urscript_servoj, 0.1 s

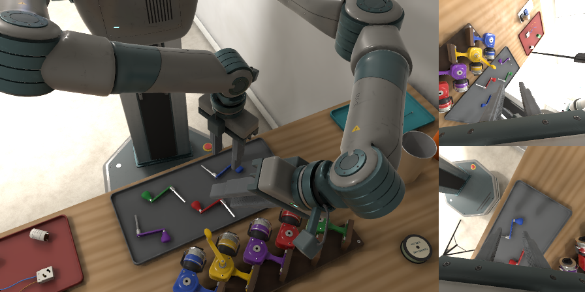R joints 106 -3 -111 104 -79 66 -20, 461 124 68, 0 0 -100, 86 52 0, 50. L joints 96 22 -92 56 -40 98 16, 656 69 231, -48 -53 -70, -19 -72 67, 36. Torso joints 720. Camera 985 -37 825, -58 16 -80, 26 97 0
servoj([1.8500, -0.0490, -1.9346, 1.8091, -1.3730, 1.1479, -0.3510]) # right
rq_move(155) # right
servoj([1.6740, 0.3761, -1.6068, 0.9781, -0.7042, 1.7053, 0.2862]) # left
rq_move(183) # left
set_torso([0.720])

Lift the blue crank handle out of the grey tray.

servoj([1.8353, -0.0522, -1.9470, 1.8080, -1.3889, 1.1391, -0.3457]) # right
rq_move(207) # right
servoj([1.6739, 0.3756, -1.6069, 0.9769, -0.7041, 1.7062, 0.2857]) # left
